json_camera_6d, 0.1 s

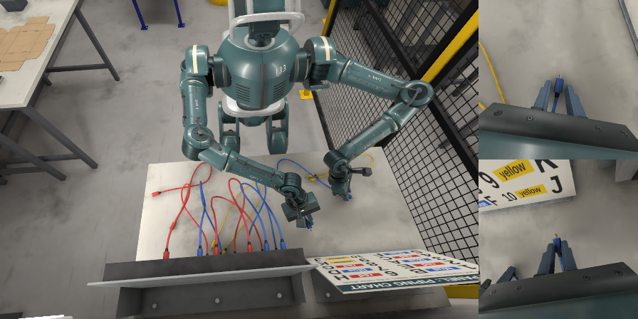R 238 220 825, 41 69 59, -90 41 14, 14. L 415 134 912, 46 62 63, -42 78 -46, 28. Base. Camera 887, -2 -49 -87
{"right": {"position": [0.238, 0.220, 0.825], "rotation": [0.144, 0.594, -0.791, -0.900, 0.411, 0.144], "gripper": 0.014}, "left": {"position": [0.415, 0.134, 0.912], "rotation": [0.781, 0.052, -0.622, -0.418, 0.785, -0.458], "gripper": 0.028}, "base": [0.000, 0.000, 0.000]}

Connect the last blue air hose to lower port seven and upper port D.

{"right": {"position": [0.238, 0.220, 0.825], "rotation": [0.144, 0.594, -0.791, -0.900, 0.411, 0.145], "gripper": 0.000}, "left": {"position": [0.415, 0.133, 0.913], "rotation": [0.781, 0.053, -0.622, -0.418, 0.784, -0.458], "gripper": 0.000}, "base": [0.000, 0.000, 0.000]}
